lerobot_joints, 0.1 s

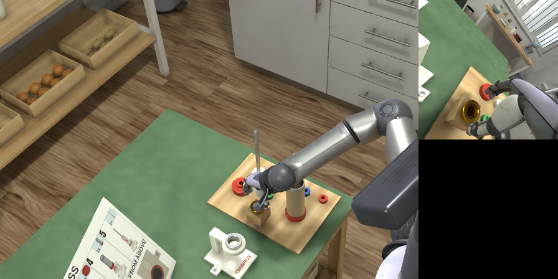R joints 122 63 39 115 -128 -59 91, 506 -270 89, 0 0 -100, 90 -44 0, 60, tips 13 3 105, 20 76 106, 5 76 106, -8 34 55. Torso joints 828. Base. Camera 52 589 1401, 38 -56 -73, -89 -44 -12
{"j1.pos": 121.8, "j2.pos": 63.5, "j3.pos": 39.3, "j4.pos": 114.7, "j5.pos": -127.9, "j6.pos": -58.5, "j7.pos": 90.7, "grip.pos": 75, "thumb_x.pos": 12.6, "thumb_y.pos": 2.7, "thumb_z.pos": 104.8, "index_x.pos": 19.7, "index_y.pos": 75.6, "index_z.pos": 105.6, "middle_x.pos": 5.2, "middle_y.pos": 75.9, "middle_z.pos": 105.7, "ring_x.pos": -8.4, "ring_y.pos": 33.6, "ring_z.pos": 55.4, "t1.pos": 827.9, "forward.pos": 0.0, "left.pos": 0.0, "turn_left.pos": 0.0}

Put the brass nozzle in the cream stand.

{"j1.pos": 121.3, "j2.pos": 63.4, "j3.pos": 39.1, "j4.pos": 114.6, "j5.pos": -128.6, "j6.pos": -58.2, "j7.pos": 91.3, "grip.pos": 75, "thumb_x.pos": 12.8, "thumb_y.pos": 3.4, "thumb_z.pos": 104.7, "index_x.pos": 19.7, "index_y.pos": 75.8, "index_z.pos": 105.6, "middle_x.pos": 5.2, "middle_y.pos": 75.9, "middle_z.pos": 105.2, "ring_x.pos": -8.1, "ring_y.pos": 33.6, "ring_z.pos": 55.6, "t1.pos": 827.9, "forward.pos": 0.0, "left.pos": 0.1, "turn_left.pos": 0.0}
